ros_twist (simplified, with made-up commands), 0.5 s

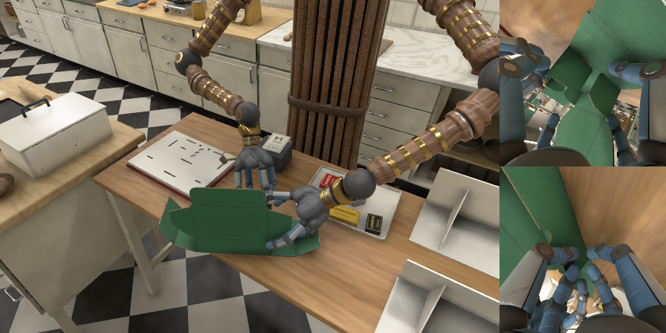R 619 -44 56, 49 33 -81, -73 66 -17, 26, tips 0 -23 178, 23 0 179, 0 23 179, -24 3 179. L 696 45 71, 20 -74 -64, -14 63 -76, 132, tips 0 70 179, 82 0 179, 0 -82 179, -84 1 179. Base. Camera 1333 277 863, -69 -33 -65, -41 91 -3

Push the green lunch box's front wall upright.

right_twist: {linear: {x: 0.000, y: -0.007, z: 0.000}, angular: {x: 0.00, y: 0.00, z: 0.00}}
right_gripper: {position: 0.026}
right_thumb: {thumb_x: 0.000, thumb_y: 0.000, thumb_z: 0.000}
right_index: {index_x: 0.000, index_y: 0.000, index_z: 0.000}
right_middle: {middle_x: 0.000, middle_y: 0.000, middle_z: 0.000}
right_ring: {ring_x: 0.004, ring_y: -0.007, ring_z: 0.001}
left_twist: {linear: {x: -0.003, y: -0.001, z: 0.001}, angular: {x: 0.00, y: -0.01, z: 0.01}}
left_gripper: {position: 0.167}
left_thumb: {thumb_x: 0.000, thumb_y: 0.028, thumb_z: -0.005}
left_index: {index_x: 0.000, index_y: 0.000, index_z: 0.000}
left_middle: {middle_x: 0.000, middle_y: -0.002, middle_z: 0.000}
left_ring: {ring_x: 0.001, ring_y: -0.002, ring_z: 0.000}
cmd_vel: {linear: {x: 0.000, y: 0.000}, angular: {z: 0.000}}
